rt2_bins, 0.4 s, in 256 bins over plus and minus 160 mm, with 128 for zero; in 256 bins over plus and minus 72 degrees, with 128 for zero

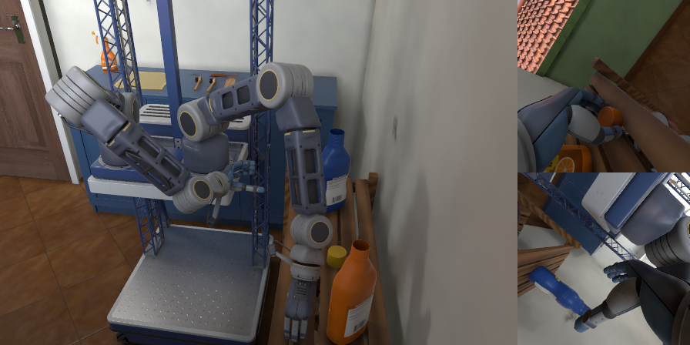R 345 313 179, -41 88 -22, -91 -42 0, 81, tips 13 -10 103, 18 89 104, 4 90 105, -10 90 102. L 669 449 17, 0 0 -100, -100 9 0, 32, tips 14 -17 104, 18 -62 105, 3 -62 105, -11 -56 102. Camera 1254 464 768, -84 -13 -52, -16 99 0

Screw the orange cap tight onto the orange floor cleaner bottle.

0 143 140 126 128 128 119 0 128 128 128 128 128 128 128 128 128 128 128 128 128 130 177 128 128 133 200 128 128 128 128 128 128 128 128 128 128 128 128
